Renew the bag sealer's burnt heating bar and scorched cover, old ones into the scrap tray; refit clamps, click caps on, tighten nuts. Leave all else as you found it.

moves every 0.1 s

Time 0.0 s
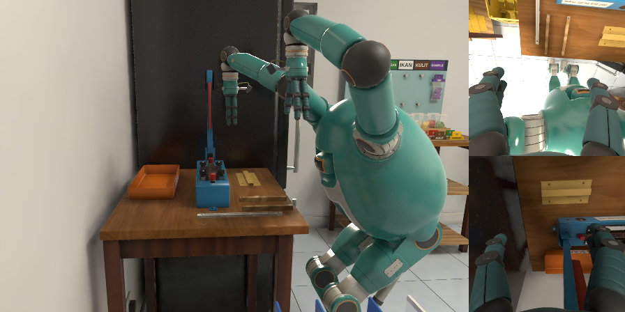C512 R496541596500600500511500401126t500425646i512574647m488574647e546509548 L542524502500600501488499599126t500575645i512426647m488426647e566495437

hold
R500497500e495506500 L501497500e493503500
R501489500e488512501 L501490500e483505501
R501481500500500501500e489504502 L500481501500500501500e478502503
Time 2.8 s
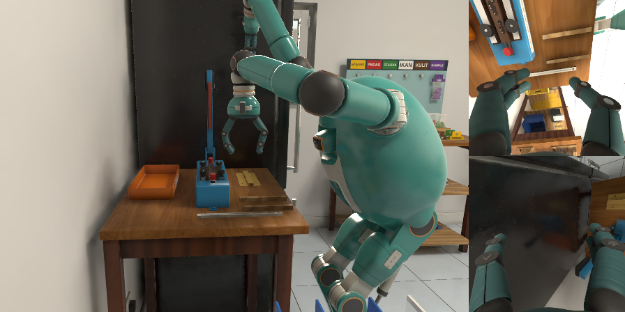C512 R515472603498573569497569427126t500425646i512574647m488574647e549496547 L505552501500600500598500481060t500544646i512467647m488467647e546509440

R539454507512512503500 L476530500500539501500t500491500i500512500m500512500
R543457507510514504500 L482522500500529501500t500489500i500506500m500506500
R547461508508516504500 L489513500500517500500t500488500i500505500m500505500
R549466509506517504500 L495505500500507500500t500487500
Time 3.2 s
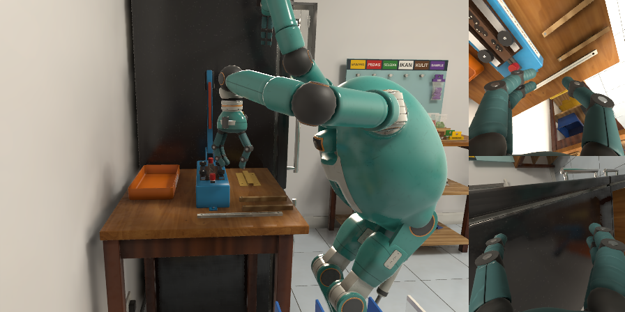C512 R534454607510563577479577440126t500425646i512574647m488574647e551489549 L498560501501600500585500448039t500531646i512476647m488476647e542515442

R552470510503519504500 Lt500497499i500505499m500505499
R554474510501520505500 L501500500t500490496i500510497m500510497
R556480510500522506500 Lt500495499i500503499m500503499
R558485510498524507500 Lt500487497i500506498m500506498
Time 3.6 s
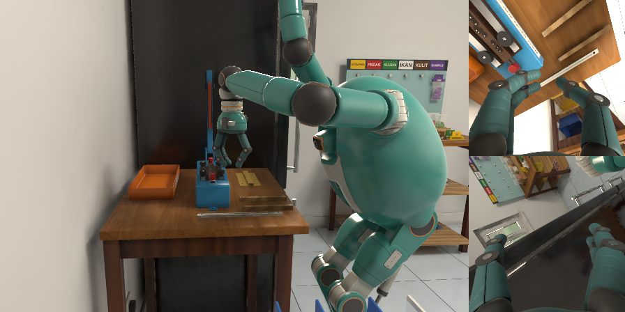C512 R559444611528563572455575451126t500425646i512574647m488574647e551480553 L498561501500600500585500447023t500522644i512482645m488482645e542515442

R555489509496524508500 Lt500500502i500495502m500495502
R548493509496523507500 Li500495501m500495501
R536496507496518505500
R522498504497512504500
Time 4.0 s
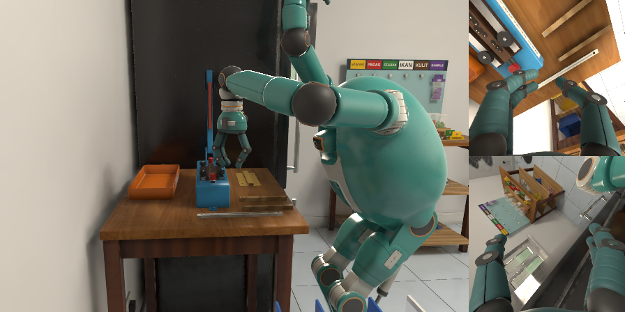C512 R577441614541571557435567463126t500425646i512574647m488574647e550472560 L498560501500600500585500447027t500523646i512478646m488478646e542515442

R511499501499507502500
Lt500501500
R500500500
hold
hold
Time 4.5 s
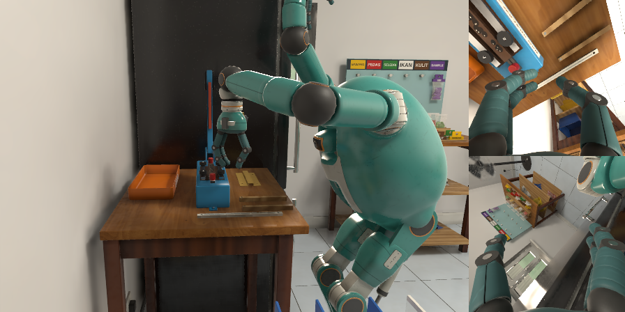C512 R579441614542572556433566466126t500425646i512574647m488574647e549471562 L498560501500600500585500447029t500524646i512477646m488477646e542515442

B500500494
B500500479
B500500462
B500500450
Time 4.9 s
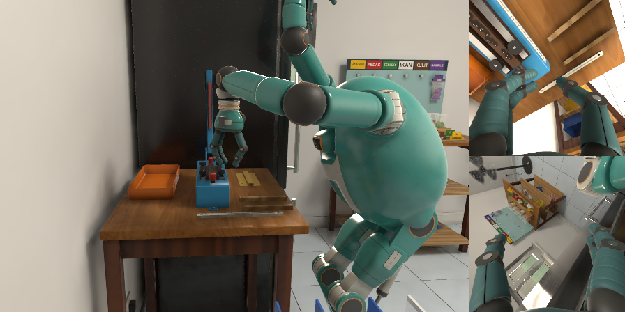C512 R583441616545571553431566470126t500425646i512574647m488574647e550471566 L495560508500600500582500442029t500524646i512477646m488477646e536515447

B500500450
B500500459
B500500477
hold
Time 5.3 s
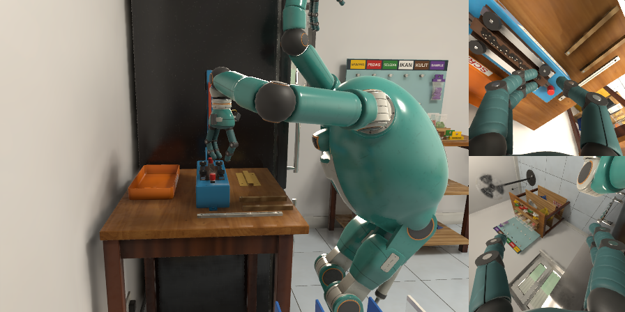C512 R590441620551572547428566478126t500425646i512574647m488574647e551471574 L490560523500600500574500433029t500524646i512477646m488477646e523515457

hold
hold
hold
hold
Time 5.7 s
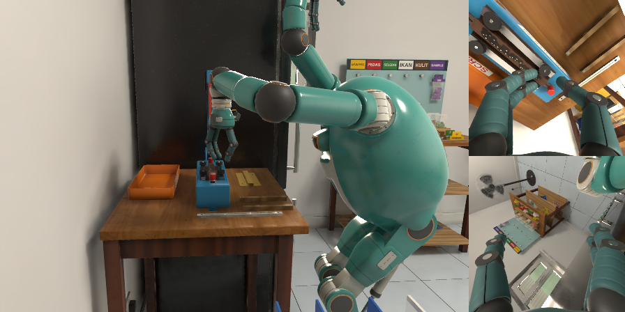C512 R590441620551572547428566478126t500425646i512574647m488574647e551471573 L490560523500600500574500433029t500524646i512477646m488477646e523515457

L500507499
L500513499
L500511499
hold
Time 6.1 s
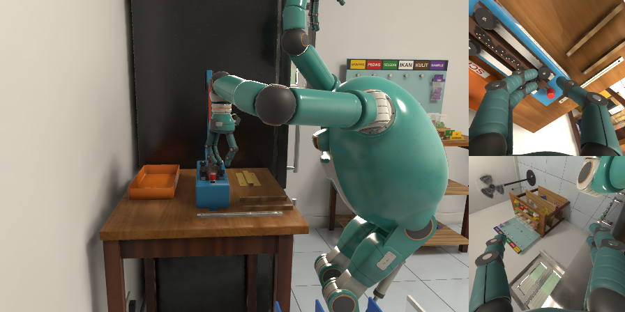C512 R590441620551571547428566478126t500425646i512574647m488574647e551471573 L490564522500600500574500433029t500524646i512477646m488477646e524517457

L499501500
hold
hold
hold
L500507501500512500500
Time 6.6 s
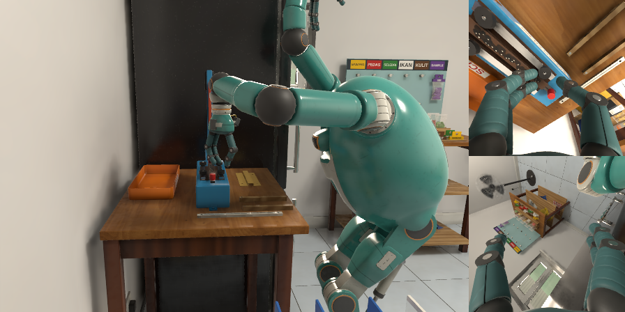C512 R590441620551571547428566478126t500425646i512574647m488574647e551471573 L490565522500600500573500432029t500524646i512477646m488477646e524517457

L499514502500522500500t500495500i500503500m500503500
L499517502500518500500i500504500m500504500
L499515501500510500500t500494500i500504500
L500509500t500495500i500504500m500504500
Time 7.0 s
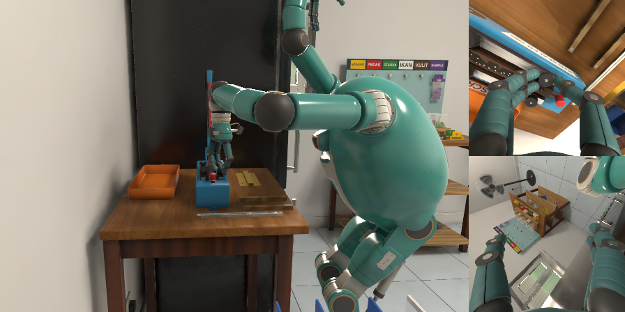C512 R590441620551571547428566478126t500425646i512574647m488574647e551471573 L490571523500600500555500417021t500519646i512481646m488481646e523521457

Lt500499500i500504500m500504500
Li500504500m500504500
Lt500496499i500501500m500501500
Lt500487495i500506498m500506498
Lt500479491i500512495m500512495
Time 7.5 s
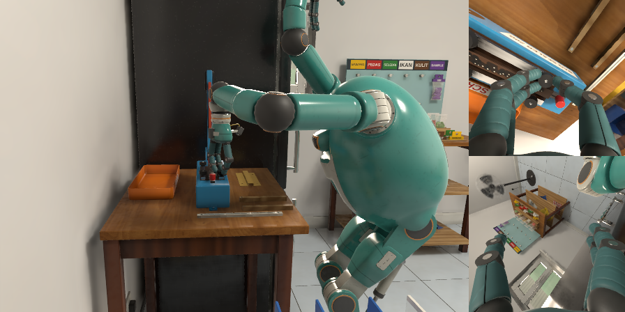C512 R590441620551571547428566478126t500425646i512574647m488574647e551471573 L490571523500600500556500417015t500516645i512484646m488484646e523521457

L500500501500496500500t500476488i500516493m500515493
L499500501500475500500t500478490
L499500502500453501500t500478490m500516494
L500499502500441501500t500478489i500515494
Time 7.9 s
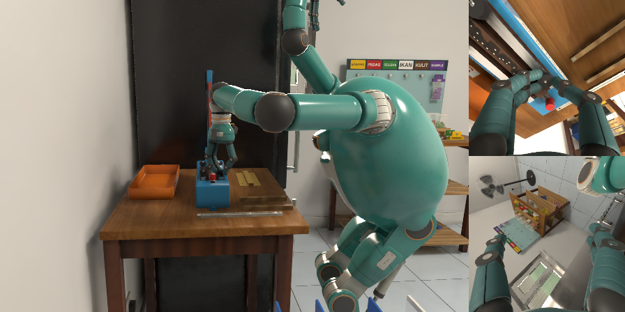C512 R590441620551572547428566478126t500425646i512574647m488574647e551471573 L490572523500600499587500450013t500515645i512485645m488485645e523521457

L499499502500439501500e500495500
L499499502500439500500
L499499501500439500500
L499500501500438501500
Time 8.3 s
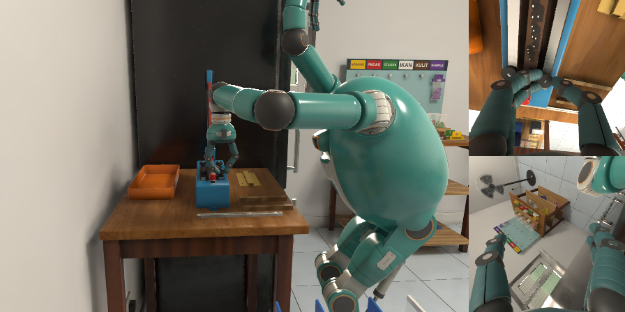C512 R590441620551572547428566478126t500425646i512574647m488574647e551471574 L490571524500600500593500537013t500515645i512485645m488485646e523520457

L499500501500439501500
L499499501500439501500
L498499500500439500500e500495501
L498500500500439500500
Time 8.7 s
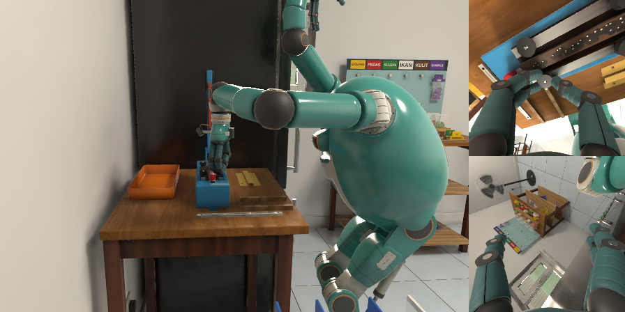C512 R590441620551571547428566478126t500425646i512574647m488574647e551471573 L489571524500600500528500596013t500515645i512485645m488485646e523519457

L499500500500439500500
L499500500500439500500
L499499499500439500500t500479490
L500499499499439500500e500496500
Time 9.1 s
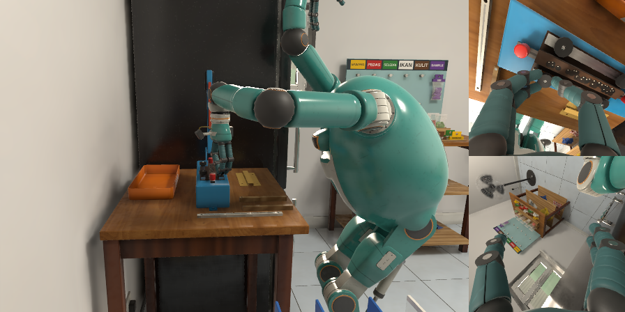C512 R590441620551571547428566478126t500425646i512574647m488574647e551471573 L489571524500600500442500582013t500515645i512485646m488485646e523519457

L500500499499439500500
L500500499500440500500
L501499499500440501500
L501499500499439500500e501495499
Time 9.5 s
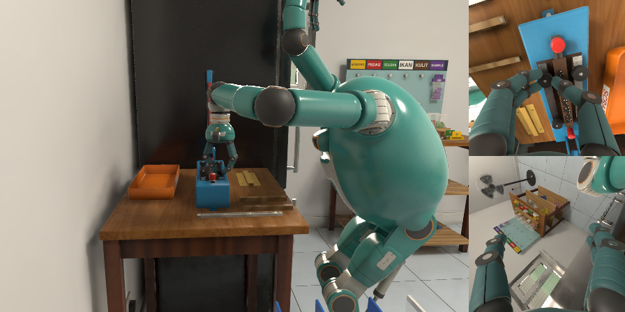C512 R590441620551572547428566478126t500425646i512574647m488574647e551471574 L489571523500600500400500506013t500515645i512485645m488485646e523518457

L501500500500439500500
L501500500500439500500
L501500500500439500500
L501499501500439500500
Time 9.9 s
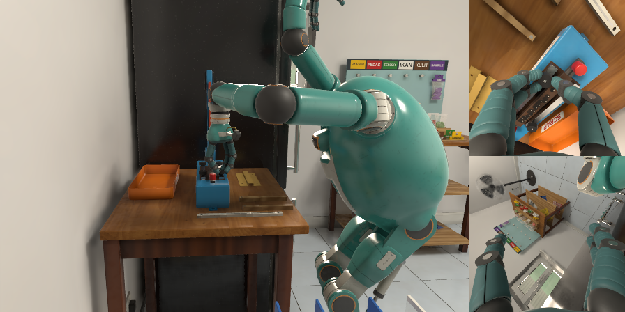C512 R590441620551571547428566478126t500425646i512574647m488574647e551471573 L489571523500600500433500425013t500515645i512485646m488485646e524516457

L501499501500440500500t500484493i500511496m500511495e500495501
L501500501500439500500t500495498i500504499m500504499
L501500501500443500500t500501500i500499500m500499500
L500500501500464500500t500502500i500498500m500498500
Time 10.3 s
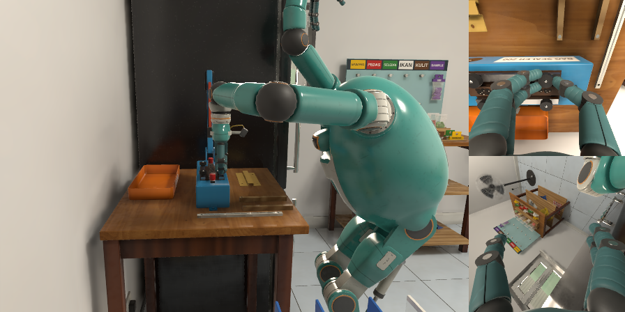C512 R590441620551571547428566478126t500425646i512574647m488574647e551471573 L489571523500600500510500401016t500517645i512484646m488484646e524515456

L500500501t500502500i500496500m500496500
L500500501500498500500t500503500i500495500m500496500
hold
L500500500500503500500t500502499i500499500
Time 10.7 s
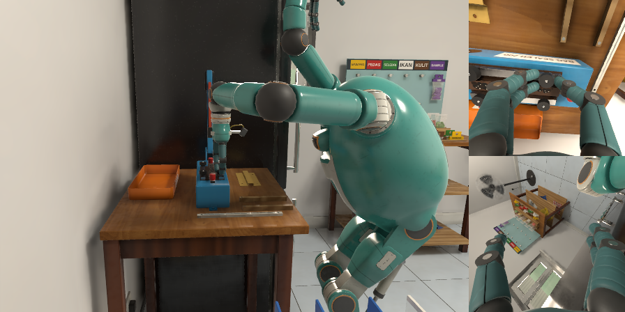C512 R590441620551571547428566478126t500425646i512574647m488574647e551471573 L489571523500600500515500401023t500520645i512480646m488480646e524515457

L499500500500523500500
L499500500500546500500t500502500i500499500m500499500
L499500500500557500500
L499500500500560500500i500498501m500499501e500500500
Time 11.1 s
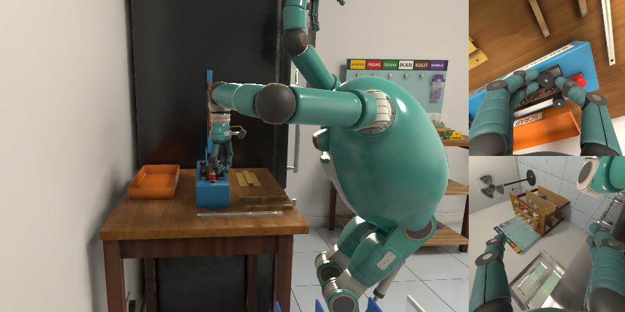C512 R590441620551571547428566478126t500425646i512574647m488574647e551471573 L489571523500600500451500413026t500522645i512479646m488479646e523516457

L500500500500561500500
L500500501500561500500m500499500
L500501501500561500500t500501500
L499500501500560500500
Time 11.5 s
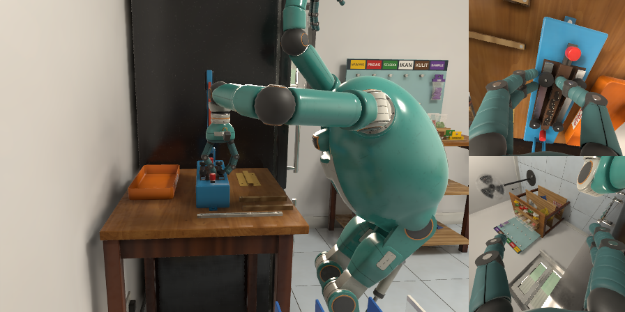C512 R590441620551571547428566478126t500425646i512574647m488574647e551471573 L489571523500600500401500484027t500523645i512478647m488479646e523517457

L500500500500561500500
L500500501500561500500e500499500
L501500501500561500500
L500499501500560500500
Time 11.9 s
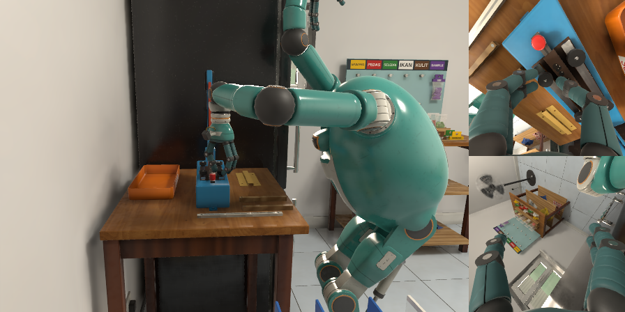C512 R590441620551571547428566478126t500425646i512574647m488574647e551471573 L489571524500600500426500568028t500523645i512478647m488478646e523517457

L500500500500561499500
L501500500500561499500
L501500500500561500500
L501500500500561500500
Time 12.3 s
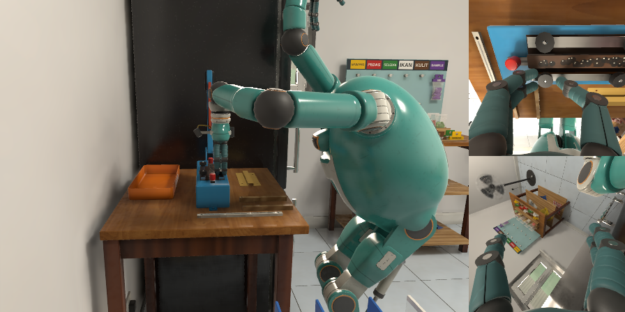C512 R590441620551571547428566478126t500425646i512574647m488574647e551471573 L489571524500600500507500600028t500523645i512478647m488478646e523519457

L501500500500561500500e501500498
L501500500501561500500
L500500499501560500500
L500500499500560500500
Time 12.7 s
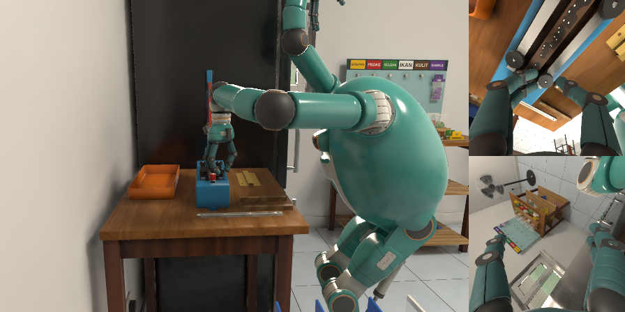C512 R590441620551572547428566478126t500425646i512574647m488574647e551471574 L489571524500600500582500557028t500523645i512478647m488478646e523520457

L501500499500561500500
L501500500500561499500e500499500
L500500499500560500500
L499500499500560500500t500497500i500504500m500503500
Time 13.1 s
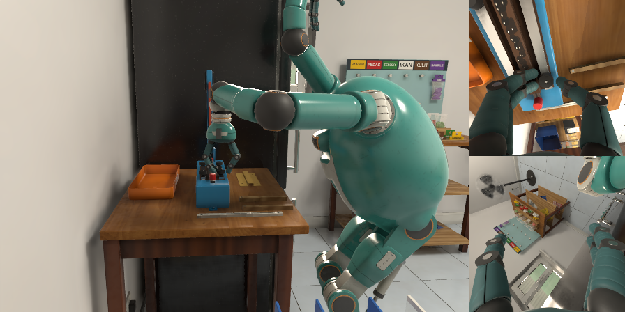C512 R590441620551572547428566478126t500425646i512574647m488574647e551471574 L490571523500600500596500471028t500523645i512478647m488478646e523520457

L499500499500561500500t500496500i500505500m500504500
L499500500500559500500t500496500i500505500
L500500500500538500500t500496500i500505500m500504500
L500500500500515500500t500496500m500504500
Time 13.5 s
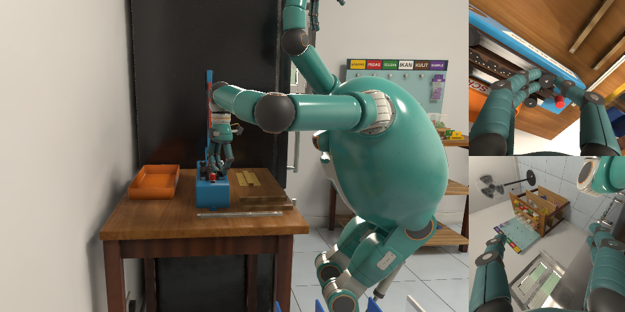C512 R590441620551572547428566478126t500425646i512574647m488574647e551471574 L490571523500600500558500419020t500520645i512483647m488482646e523521457

Lt500498499i500501499m500501500
Lt500494497i500504498m500504498
L500500500500497500500t500488495i500508497m500508497
L500500500500477500500t500486494i500510496m500510496
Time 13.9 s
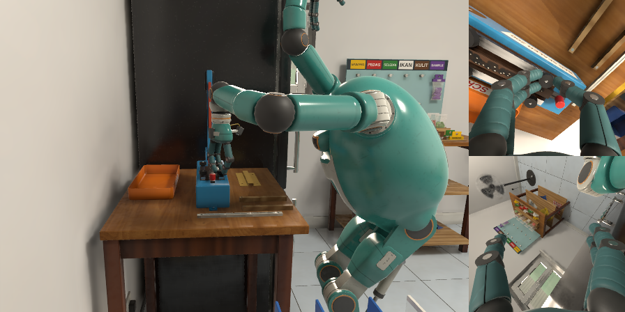C512 R590441620551571547428566478126t500425646i512574647m488574647e551471574 L490571523500600500560500420015t500517645i512486646m488484646e523521457

L500500500500454500500t500486495e501495499
L500500501500442500500i500509497m500510497
L500499501499440500500
L500499501500439500500
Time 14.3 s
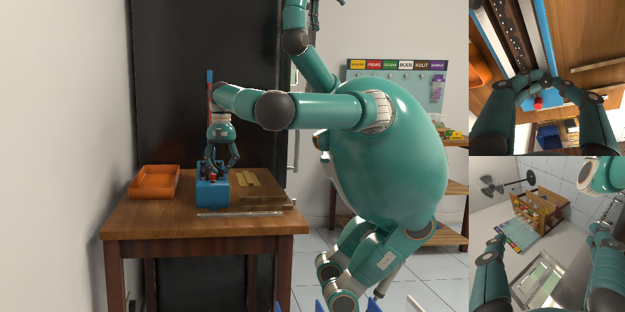C512 R590441620551571547428566478126t500425646i512574647m488574647e551471573 L490571523500600500600500492014t500517645i512486646m488484646e523520457

L500500501500439500500
L500500501500439500500
L500500501500439500500e500497500
L499500501500439500500
